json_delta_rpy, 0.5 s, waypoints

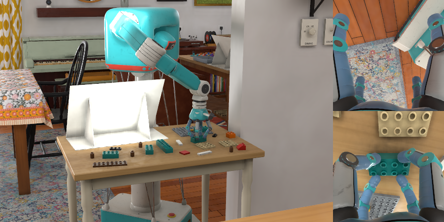R 401 -281 766, 0 -1 -100, -98 -17 0, 38, tips 0 -24 122, 27 0 122, 0 27 123, -28 0 122. L -131 349 476, 7 -3 -100, 97 -22 8, 126, tips 0 73 123, 73 0 123, 0 -73 123, -73 0 123. Base. Camera 1049 -2120 1339, -39 89 -23, 92 40 0

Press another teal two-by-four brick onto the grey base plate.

{"right": {"position": {"x": 0.3, "y": 0.0, "z": 20.3}, "rotation": {"roll": 0.0, "pitch": 0.1, "yaw": 0.0}, "grip": 0.19, "thumb": {"thumb_x": 0.0, "thumb_y": 21.0, "thumb_z": -11.0}, "index": {"index_x": -33.0, "index_y": 0.0, "index_z": -20.0}, "middle": {"middle_x": 0.0, "middle_y": -34.0, "middle_z": -20.0}, "ring": {"ring_x": 33.0, "ring_y": 0.0, "ring_z": -19.0}}, "left": {"position": {"x": 0.1, "y": -0.3, "z": 0.2}, "rotation": {"roll": 0.0, "pitch": 0.1, "yaw": 0.0}}}
